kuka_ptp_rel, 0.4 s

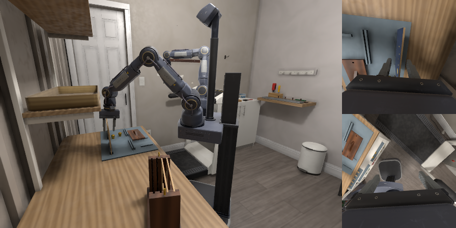R joints -1 5 15 94 -21 87 18, 388 -218 395, 0 0 -100, 0 -100 0, 110. L joints 15 36 -7 86 -23 47 128, 514 406 141, 8 8 -99, 70 71 12, 42. Torso joints 585. Base. Camera -165 1108 471, 35 -90 -25, -93 -36 0

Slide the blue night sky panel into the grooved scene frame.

L: PTP_REL {A1 0.02, A2 -0.04, A3 -0.02, A4 0.13, A5 0.00, A6 -0.22, A7 -0.03}
L: GRIP(4.4)
